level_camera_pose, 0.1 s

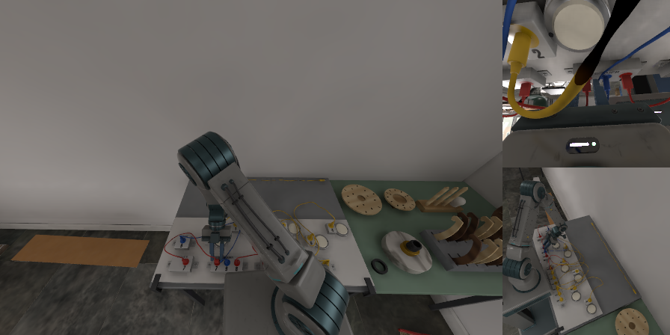R -137 722 234, -1 74 -68, 100 0 -2, 25. Base. Camera 785, 0 69 72, 100 0 0
R466680309499574432600500498025 B500500500

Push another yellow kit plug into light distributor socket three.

R466678310499574432600500498031
